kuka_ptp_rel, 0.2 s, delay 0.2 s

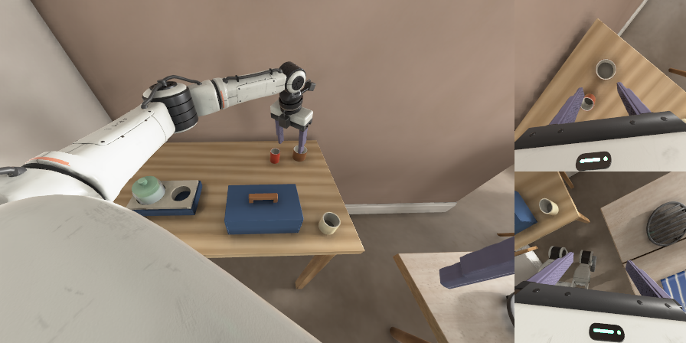R joints 112 60 -87 127 -68 100 -110, 330 -230 217, 0 0 -100, 0 -100 0, 128. L joints 86 27 -83 60 79 -79 23, 658 208 87, 23 -5 -97, -18 -98 0, 80. Torso joints 265. Base. Head 31 46. Camera 138 42 494, 59 36 -73, 52 -85 0

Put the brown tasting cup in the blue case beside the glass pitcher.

L: PTP_REL {A1 -0.46, A2 -3.78, A3 0.21, A4 -6.31, A5 -0.09, A6 1.25, A7 -2.97}
